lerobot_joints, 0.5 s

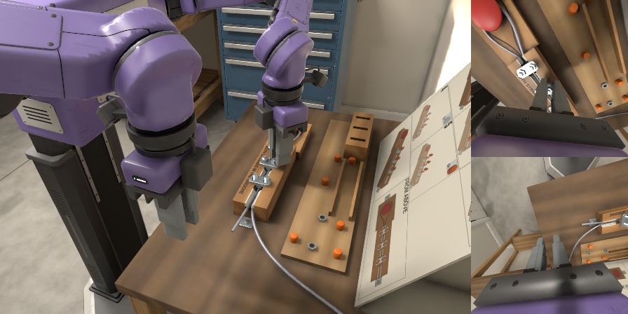R joints 159 54 26 122 -35 -88 68, 418 -277 142, -1 0 -100, 1 100 0, 18. L joints 96 21 83 98 -53 -102 -22, 455 2 60, 0 0 -100, 76 -65 0, 13. Torso joints 706. Base. Camera 623 -520 472, -36 71 -60, 91 42 -5
{"right_j1.pos": 159.3, "right_j2.pos": 54.2, "right_j3.pos": 25.5, "right_j4.pos": 121.5, "right_j5.pos": -34.6, "right_j6.pos": -88.1, "right_j7.pos": 68.2, "right_grip.pos": 19, "left_j1.pos": 96.0, "left_j2.pos": 20.5, "left_j3.pos": 83.3, "left_j4.pos": 98.0, "left_j5.pos": -53.4, "left_j6.pos": -102.1, "left_j7.pos": -22.0, "left_grip.pos": 14, "t1.pos": 706.1, "forward.pos": 0.0, "left.pos": 0.0, "turn_left.pos": 0.0}

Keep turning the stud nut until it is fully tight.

{"right_j1.pos": 159.2, "right_j2.pos": 54.1, "right_j3.pos": 25.5, "right_j4.pos": 121.5, "right_j5.pos": -34.8, "right_j6.pos": -87.9, "right_j7.pos": 68.2, "right_grip.pos": 19, "left_j1.pos": 84.4, "left_j2.pos": 18.2, "left_j3.pos": 95.3, "left_j4.pos": 95.6, "left_j5.pos": -56.5, "left_j6.pos": -115.5, "left_j7.pos": -86.3, "left_grip.pos": 0, "t1.pos": 707.3, "forward.pos": 0.0, "left.pos": 0.0, "turn_left.pos": 0.0}
